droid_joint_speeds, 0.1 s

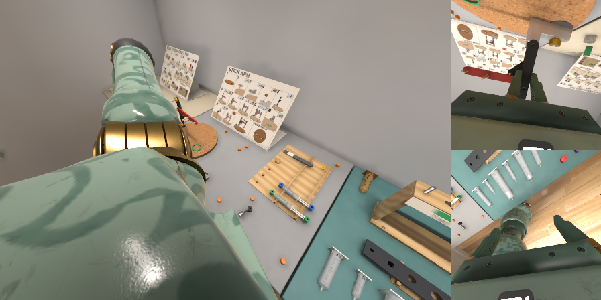R joints 123 57 -81 129 -108 130 -150, 346 -222 330, -1 0 -100, 0 -100 0, 110. L joints -5 103 -106 88 -28 -123 -113, 132 721 137, 91 33 -26, -34 94 0, 19. Torso joints 278. Base. Head 66 46. Camera 123 74 534, 28 64 -72, 91 -41 0

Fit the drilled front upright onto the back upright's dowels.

[0.00, -0.01, 0.00, 0.00, 0.00, 0.00, 0.01, 0.00, -0.01, 0.00, 0.05, -0.04, -0.04, 0.06, 0.00, 1.00, 0.000, 0.000, 0.000, 0.00, 0.00, 0.00]
